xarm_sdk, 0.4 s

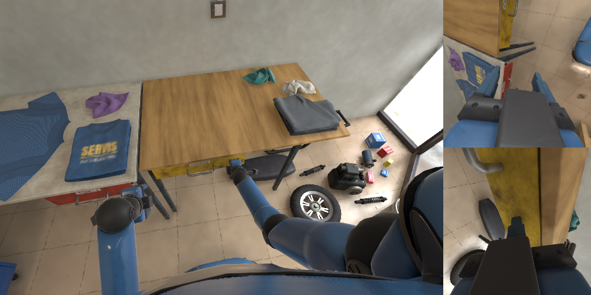R 635 -179 732, 79 -1 -62, 62 -1 79, 0. L 391 190 1010, 50 0 -86, -86 0 -50, 70. Base. Head -11 54. Camera 100 -14 1648, 57 -12 -81, -20 -98 0
right.set_servo_cartesian([635.1, -178.8, 732.3, 128.1, -0.1, 89.5])
right.set_gripper_position(0)
left.set_servo_cartesian([390.9, 190.2, 1010.1, -149.7, 0.0, -90.0])
left.set_gripper_position(636)
base.move(0.0, 0.0, 0.0)
head.move(-11.4, 54.5)

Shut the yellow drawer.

right.set_servo_cartesian([631.5, -179.6, 734.0, 128.0, -0.3, 89.0])
right.set_gripper_position(127)
left.set_servo_cartesian([392.8, 189.8, 1010.4, -149.8, -0.2, -89.8])
base.move(0.1, -0.1, 0.0)
head.move(-11.5, 54.4)
